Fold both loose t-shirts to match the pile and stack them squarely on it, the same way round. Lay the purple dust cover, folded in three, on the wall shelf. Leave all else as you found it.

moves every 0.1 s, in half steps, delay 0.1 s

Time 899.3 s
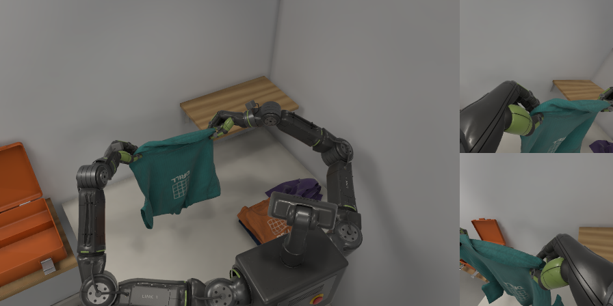C545 R498749518434561456440491579000t515541622i516557624m507545562r490543556l478542551e610762514 L441741482565560546551511414000t517456622i521441625m504443625r488447622l473446609e430764381

hold
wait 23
B500501500
B499507502
B496518505
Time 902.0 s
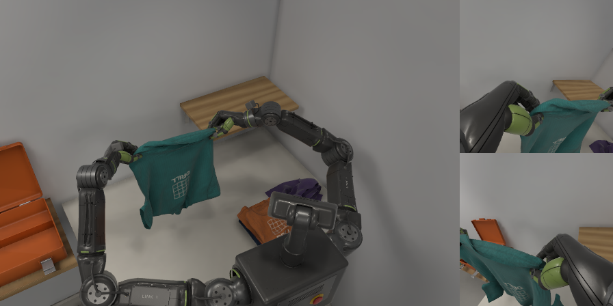C545 R498749518434561456440491579000t515541622i516557624m507545562r490543556l478542551e609762513 L441741482565560546551511414000t517456622i521441625m504443625r488447622l473446609e429764380

B494531509
B492542512
B490550515
R495498495 B489553516
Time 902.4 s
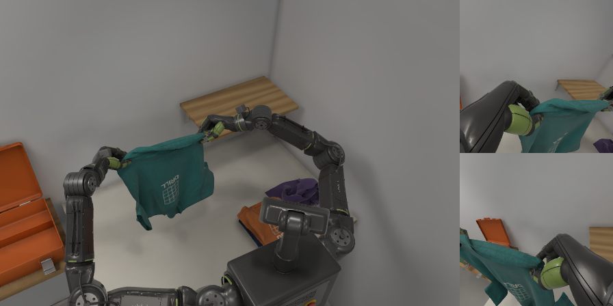C545 R487749510435561455438491578000t515541622i516557624m507545562r490543556l478542551e598762507 L431741472564561547553511416000t517456622i521441625m504443625r488447622l473446609e421764370

B490551515
B491547514
L509496504500500502500 B492539511
B494528508
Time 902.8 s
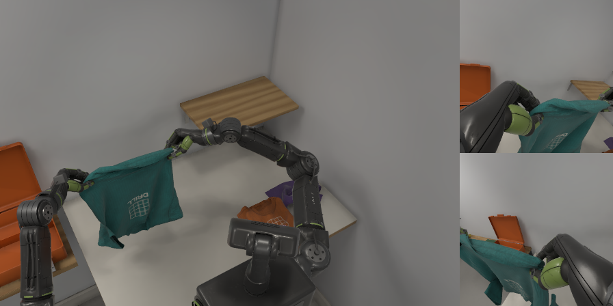C545 R461749489437561452434491575000t515541622i516557624m507545562r490543556l478542551e572763492 L406741448562560551557511418000t517456622i521441625m504443625r488447622l473446609e402764345

B497516505
hold
hold
hold
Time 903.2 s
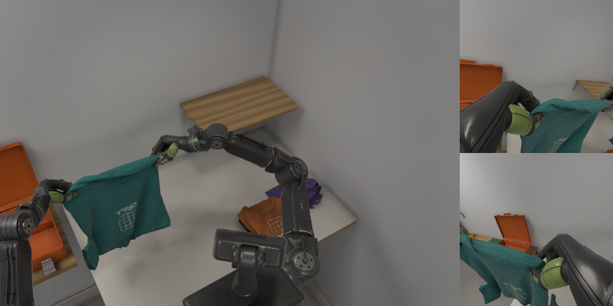C545 R455749484438561451433491574000t515541622i516557624m507545562r490543556l478542551e568763490 L401741442561560552558511419000t517456622i521441625m504443625r488447622l473446609e400764342

hold
hold
hold
hold
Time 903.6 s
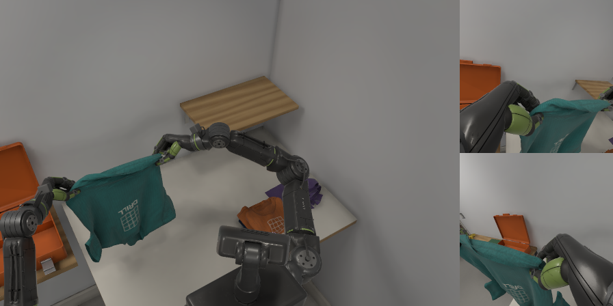C545 R456749485438561451433491574000t515541622i516557624m507545562r490543556l478542551e568762490 L402741444561561551558511419000t517456622i521441625m504443625r488447622l473446609e400764342

hold
hold
hold
R502498499
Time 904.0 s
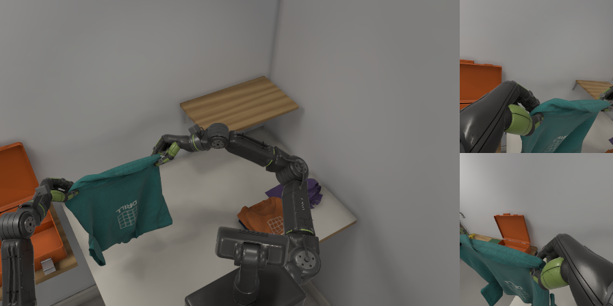C545 R456749485438561451433491574000t515541622i516557624m507545562r490543556l478542551e567763490 L402741443561561551558511419000t517456622i521441625m504443625r488447622l473446609e400764341

hold
hold
hold
hold
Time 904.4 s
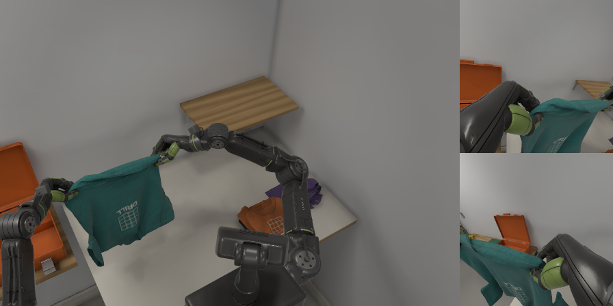C545 R455749484438561451433491574000t515541622i516557624m507545562r490543556l478542551e567762490 L402741443561561551558511419000t517456622i521441625m504443625r488447622l473446609e400764341

hold
hold
hold
R491498504506498499500 L507498489500498502500
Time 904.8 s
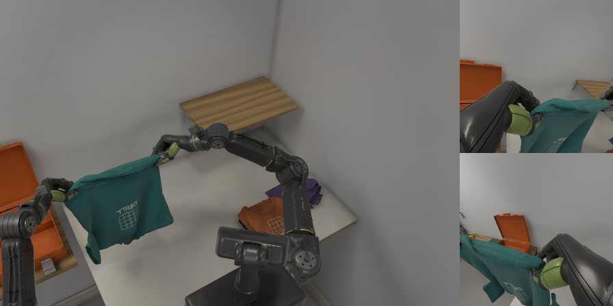C545 R455749484438561451433491574000t515541622i516557624m507545562r490543556l478542551e567762490 L402741443561561551558511419000t517456622i521441625m504443625r488447622l473446609e400764341

R475498509513498499500 L511500480
R458500511517498496500 L514500468497496503500
R445502514522496495500 L517502461495496505500
R439504515526496496500 L520504459495496505500
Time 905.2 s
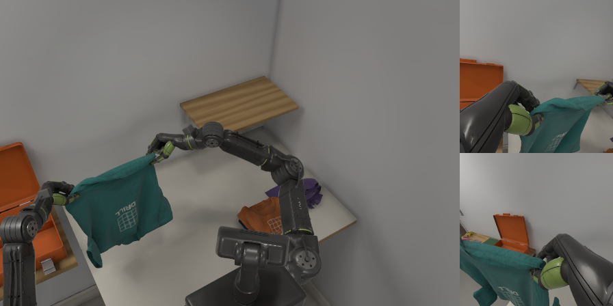C545 R448749487440567456431486571000t515541622i516557624m507545562r490543556l478542551e558760488 L404742438558563552560511420000t517456622i521441625m504443625r488447622l473446609e400766336

R440506513525496498500 L521506464495496505500
R442506511525496498500 L522506468494494507500
R443506507526496496500 L521506472494494507500
R444508503528496496500 L518508475495496505500
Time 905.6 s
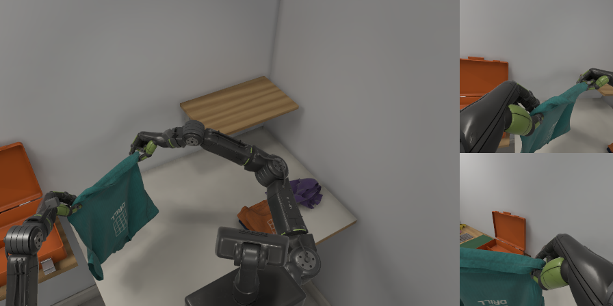C545 R435751490444576467428475565000t515541622i516557624m507545562r490543556l478542551e545758485 L407744431553567552562510422000t517456622i521441625m504443625r488447622l473446609e401767331

R445508499527496498500 L515510479495496505500
R446510496524496502500 L514510483497494505500
R446512494523496505500e462500479 L513510487497494505500
R448514492522494509500 L513512489497494503500
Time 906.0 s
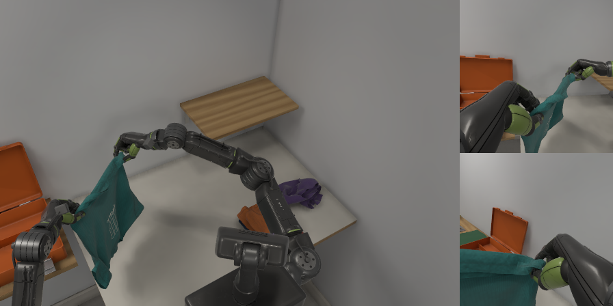C545 R422754490446582480426464557000t515541622i516557624m507545562r490543556l478542551e534757480 L410747427549570552565510425000t517456622i521441625m504443625r488447622l473446609e402769328

R449514490522494511500 L514514491497494503500
R447518488520494513500 L516516491497494505500
R448520486520494513500 L516518493497492505500
R446520485522494511500 L517518496497492503500
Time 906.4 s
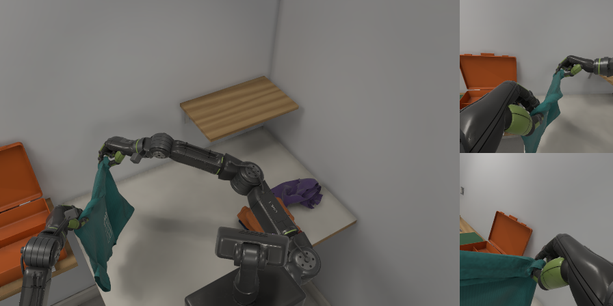C545 R409758489440580490427450546000t515542622i516557624m507545562r490543556l478542551e526761476 L412751425544573552568510428000t517456622i521441625m504443625r488447622l473446609e403770326

R446522483522494511500e459510474 L519520496497494503500
R447524480522494511500e464502471 L519522498495494503500
R447524480522494511500e458512468 L518524500495494503500
R448526476520494511500e455522465 L520524503497494505500
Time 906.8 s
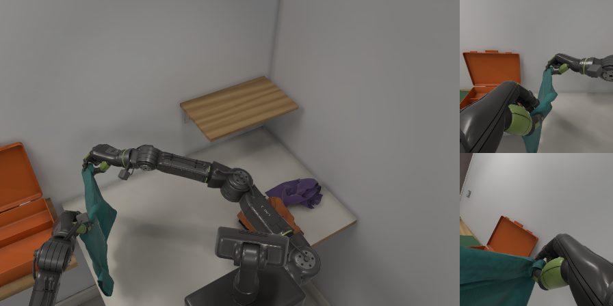C545 R398763486435576499429440535000t515542622i516557624m507545562r490543556l478542551e520762472 L414755425540575552572510431000t517457622i521441625m504443625r488447622l473446609e403771325

R450528476520494511500 L518524504497492505500
R460522478516494510500 L516520504497494503500
R473516483513496507500 L514514503
R488506491 L510506500500498502500
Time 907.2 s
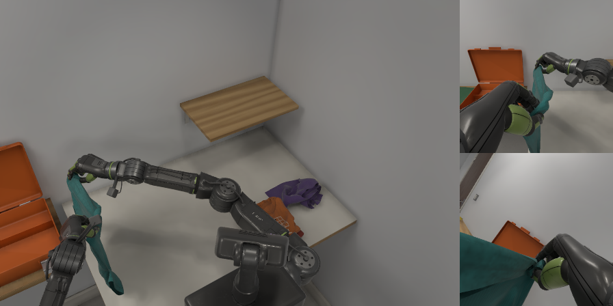C545 R386769481430571507432430522000t515542622i516557624m507545562r490543556l478542551e511767465 L417761426535578553575511435000t517457622i521441625m504443625r488447622l473446609e403771325

R499500498501500502500
hold
L504496499500502500500
L504498499
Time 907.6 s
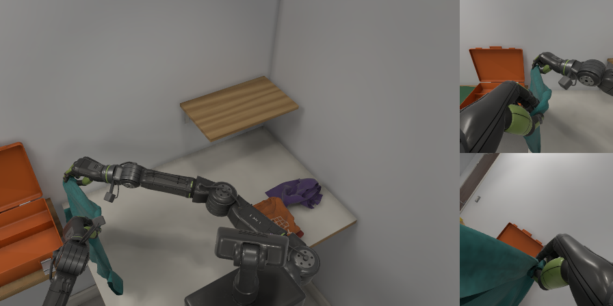C545 R384770480428569508433428520000t515542622i516557624m507545562r490543556l478542551e509768463 L418762426533578553576511436000t517457622i521440625m504443625r488447622l473446609e403772324

hold
hold
hold
R506498499
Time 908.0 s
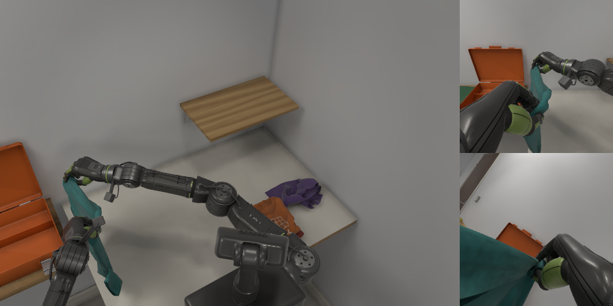C545 R384770481428569508433428520000t515542622i516557624m507545562r490543556l478542551e509768463 L418762426534578553575511435000t517457622i521440625m504443625r488447622l473446609e403772324

hold
hold
hold
hold
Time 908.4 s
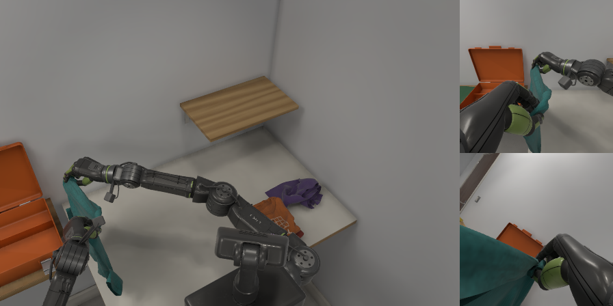C545 R384770480428569508433428520000t515542622i516557624m507545562r490543556l478542551e509768463 L418762426534578553575511435000t517457622i521440625m504443625r488447622l473446609e403772324

hold
hold
hold
hold
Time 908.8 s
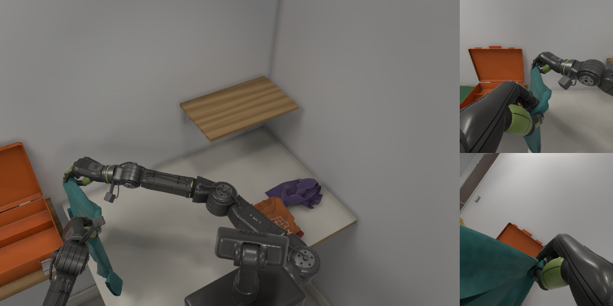C545 R384770480428569508433428520000t515542622i516557624m507545562r490543556l478542551e509768463 L418762426534578553575511435000t517457622i521440625m504443625r488447622l473446609e403772324

hold
hold
R512508503 L510508502500500500500
R517520506499500496500 L517520508498500500500
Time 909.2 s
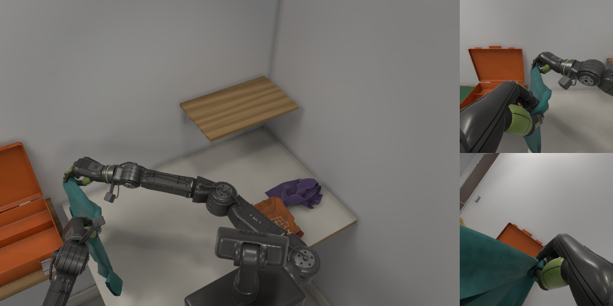C545 R384770480428569508433428520000t515542622i516557624m507545562r490543556l478542551e509769464 L418763426534578553576511435000t517457622i521440625m504443625r488447622l473446609e403772324

R526536512497498493500 L525534516498498500500
R531544515497498493500 L532546520498498501500
R535548518498498491500 L538550521496498501500
R535544518498496491500 L540548522496498501500e495494513
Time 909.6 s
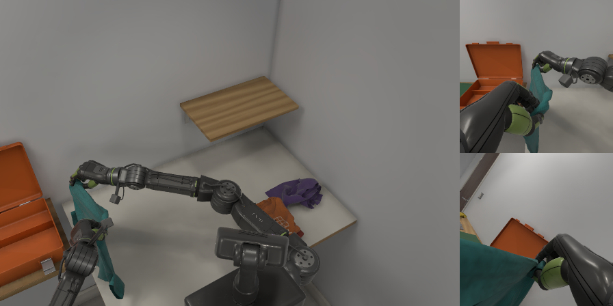C545 R389778483431572507430431519000t515542622i516557624m507545562r490543556l478542551e514772470 L423772430532579552577510437000t517457622i521440625m504443625r488447622l473446609e402772326

R536544521496496489500 L542546522496496501500e493488521
R540540522496496489500 L542544522
R542540522498496489500 L544544523496498501500
R542540524498496491500 L546544525496498501500
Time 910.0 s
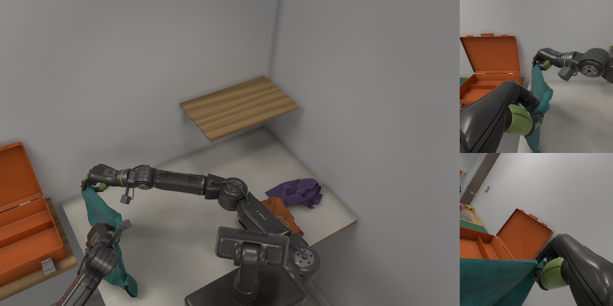C545 R396788488437577503424437518000t515542622i516557624m507545562r490543556l478542551e521776476 L431782435531581550578509438000t517457622i521440625m504443625r488447622l473446609e401770333

R542538524496496491500 L547542525496496501500
R542538524496496489500 L547542525496496501500
R544536524498498489500e528512519 L547542525496498501500
R546538525498498489500e530512519 L549542526496498501500e498484571
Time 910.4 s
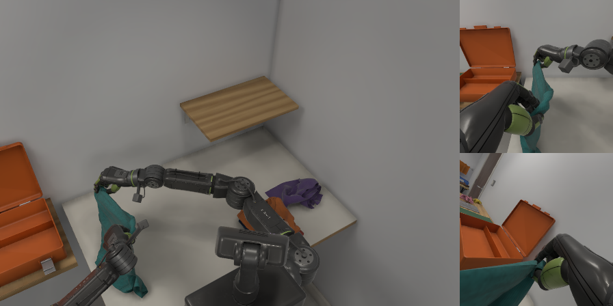C545 R404797493442582501420443517000t515541622i516557624m507545562r490543556l478542551e527780480 L440792441528583549580508440000t517457622i521440625m504443625r488447622l473446609e399767345

R545536527498496489500e529518517 L549540526496496501500e502480579
R545534527496496491500 L549538528495496503500
R545534527496496491500 L549540528
R545534527498496489500 L549540528496498501500
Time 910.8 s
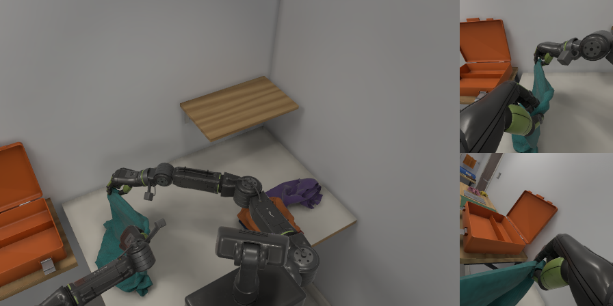C545 R413806499448585498416449516000t515541622i516557624m507545562r490543556l478542551e534784484 L449801447526585547581507442000t517457622i521440625m504443625r488447622l473446609e399764363

R544532524498496489500 L549538526496496501500
R544532524496496489500 L551538526496496501500
R546532525498496489500 L551538526494496501500e531498589
R546530525500496490500 L549536528494496501500
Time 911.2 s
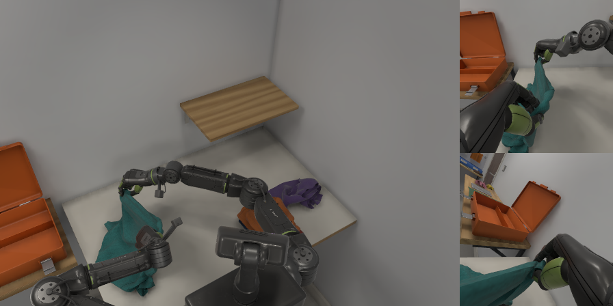C545 R422814504455589495411456514000t515541622i516557624m507545562r490543556l478542551e539788486 L459810453524586545583506445000t517457622i521440625m504443625r488447622l473446609e404764382

R546530525501496488500 L551536528494496501500
R544530524501496488500 L551538528492494500500
R545528527501496488500 L549536528492494500500
R546528525499494487500 L551534526494496501500e546510568
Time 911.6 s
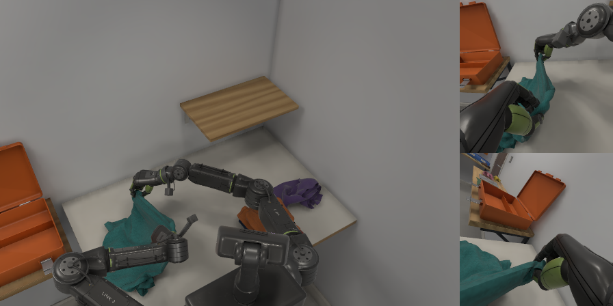C545 R430820509461592495408462511000t516541622i516557624m507545562r490543556l478542551e542790487 L468817458522588542585504447000t517457622i521440625m504443625r488447622l473446609e410766395

R546528525499494487500 L551534526494496501500
R546526525500496490500e515502506 L551532528491494502500
R546524525500496490500 L553534529492494500500
R546524525501496488500 L551532526494496501500
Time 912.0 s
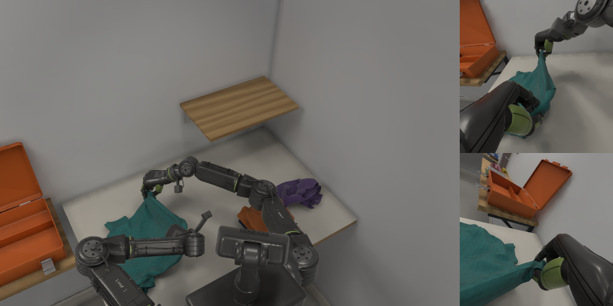C545 R441828516470595494405471507000t516541622i516557624m507545562r490543556l478542551e547792489 L479825465520591537587501451000t517457622i521441625m504443625r488447622l473446609e423770412

R535520518500496490500 L543526520494498501500
R526512512501498494500 L530518513496498501500
R516504504501498496500 L515508506
L506502499
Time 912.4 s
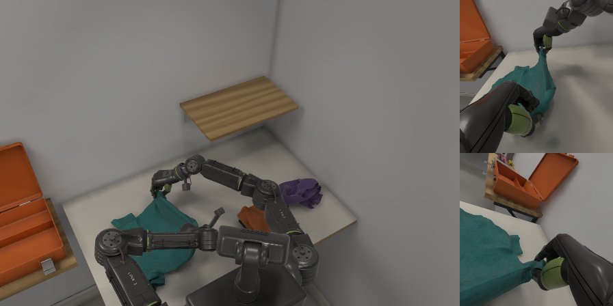C545 R448833520476597494403476505000t516541623i516556624m507545562r490543556l478542551e549793489 L487830470518592535588500453000t517457622i521441625m504443625r488447622l473446609e430773418

R499494496
hold
hold
hold
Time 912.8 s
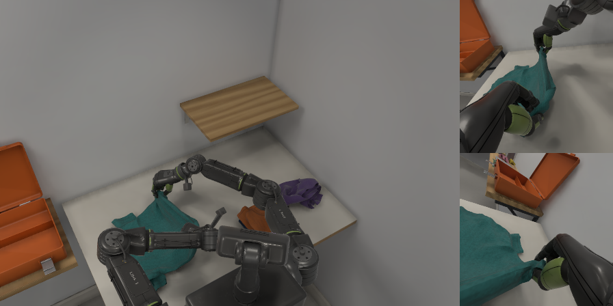C545 R448832520477597494403477504000t516541623i516556624m507545562r490543556l478542551e549793489 L487831470518592535588500453000t517457622i521441625m504443625r488447622l473446609e431773418

hold
R507502504 L510502502498498500500
R517506508500500498500 L519508508
R527514515501498494500 L527516517498496501500e532506522
R530518519501498494500 L534522520498496501500
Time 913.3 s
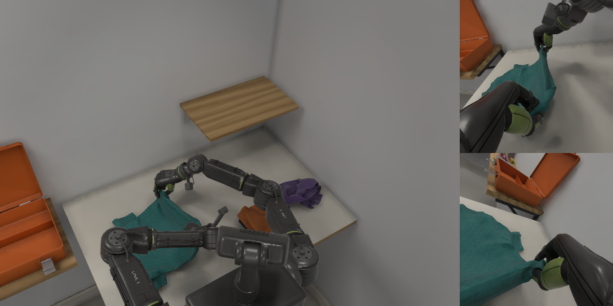C545 R452834522479598494402479503000t516541623i516556624m507545562r490543556l478542551e550794489 L490833472517593534589500455000t517457622i521441625m504443625r488447622l473446609e435774421

R532524520501498494500 L536524521498496501500e543534526
R531526517501498494500 L533528518498494501500e538552523
R525528514501498494500e500504500 L529530515498494501500e535556518
R522530513501498494500e497510497 L527532515498496501500e533558516
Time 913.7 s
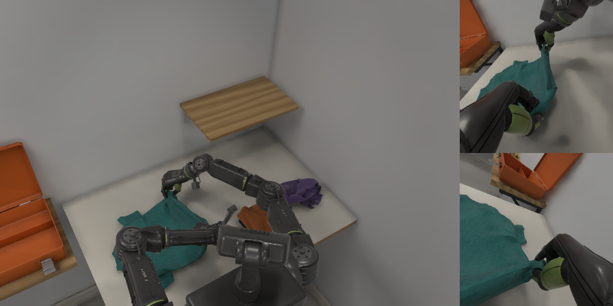C545 R458841526483598494402483502000t516541623i516556624m507545562r490543556l478542551e552795489 L497839477515594532591500458000t517457622i521441625m504443625r488447622l473446609e443783426

R520530511501498494500 L524532512496496501500e531560509
R519534508502498492500 L522534509496494501500e531556507
R517536508502498492500 L521538509e530556503
R513538505499500494500 L517538508498496501500e529554500
